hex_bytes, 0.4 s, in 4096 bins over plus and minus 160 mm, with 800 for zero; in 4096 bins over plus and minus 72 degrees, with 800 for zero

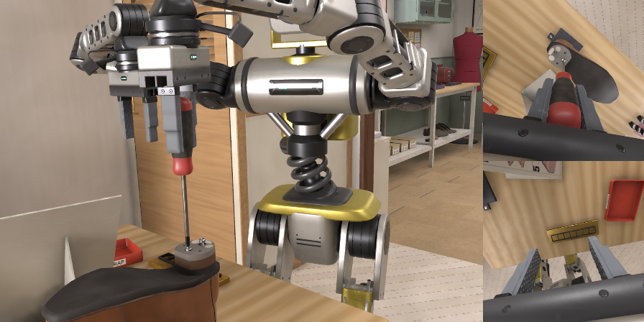R -201 138 908, 0 100 0, -73 0 69, 66. L -83 105 618, 0 100 0, -33 0 -94, 29. Base. Camera 470, -1 21 98, 100 4 0

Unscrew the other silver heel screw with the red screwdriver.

8008008008008008006667FC80880B7FD7FDD9EFF7800800800
